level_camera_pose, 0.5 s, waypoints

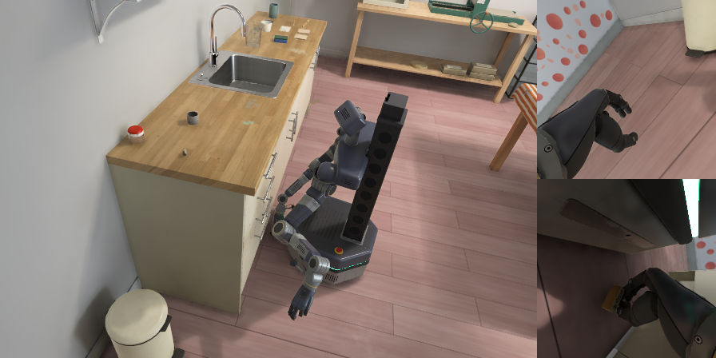R 167 1758 1588, -44 90 -2, 34 14 -93, 12, tips 15 31 124, 24 54 125, 7 61 125, -10 41 61, -22 40 55. L 223 1402 831, 0 100 1, 54 0 84, 38, tips 15 -21 124, 24 -73 126, 6 -73 125, -10 -40 66, -22 -39 59. Camera 1805, 5 64 77, 100 -7 0
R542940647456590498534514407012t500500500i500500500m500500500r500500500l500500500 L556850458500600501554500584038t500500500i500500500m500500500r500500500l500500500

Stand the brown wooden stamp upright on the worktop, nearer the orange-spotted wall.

R542890647455589500535517408000t499504499i500499499m500498499
